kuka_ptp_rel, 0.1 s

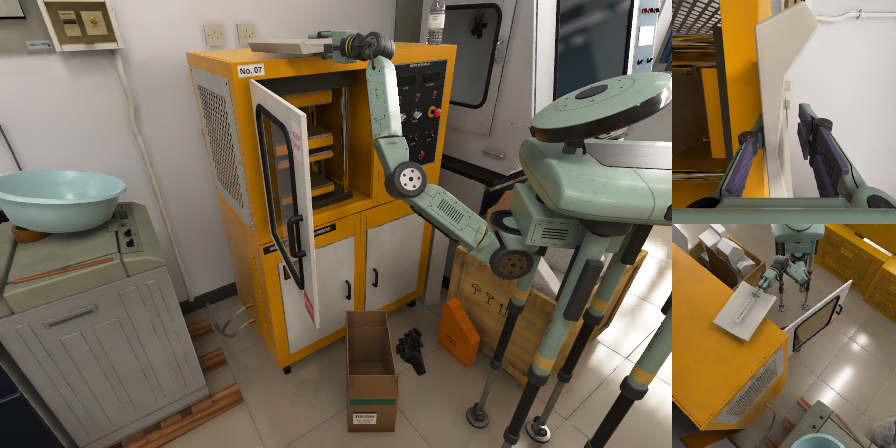R joints -4 119 35 56 127 65 -108, 833 -289 1535, 83 -56 1, -1 1 100, 36. Torso joints 603. Camera 517 884 1600, 19 -84 -51, -98 -21 -2

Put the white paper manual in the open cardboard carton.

PTP_REL {A1 -1.91, A2 -0.51, A3 -0.92, A4 3.44, A5 -0.31, A6 1.67, A7 -1.45}
GRIP(1.2)
